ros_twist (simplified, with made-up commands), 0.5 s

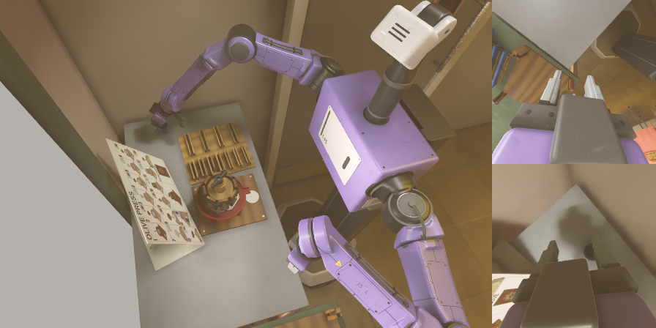R 673 -461 86, 52 -25 -82, -49 -87 -5, 66. L 331 261 260, 0 0 -100, -87 -49 0, 47. Base. Camera 541 406 1085, -16 -49 -86, -96 28 2

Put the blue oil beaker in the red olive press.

right_twist: {linear: {x: -0.050, y: -0.028, z: -0.030}, angular: {x: -0.10, y: -0.07, z: 0.19}}
right_gripper: {position: 0.066}
left_twist: {linear: {x: 0.000, y: 0.000, z: 0.000}, angular: {x: 0.00, y: 0.00, z: 0.00}}
left_gripper: {position: 0.047}
cmd_vel: {linear: {x: 0.000, y: 0.000}, angular: {z: 0.000}}
